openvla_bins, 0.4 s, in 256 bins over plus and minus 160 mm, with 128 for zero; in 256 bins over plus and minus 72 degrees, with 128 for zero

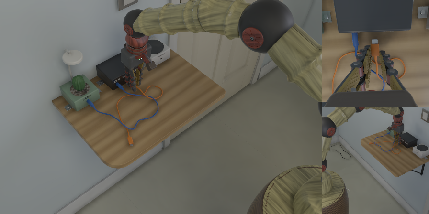R -94 -88 1225, -9 56 82, 76 -50 43, 17. Camera 932, 2 -64 -77

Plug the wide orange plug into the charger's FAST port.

126 127 130 128 128 128 0
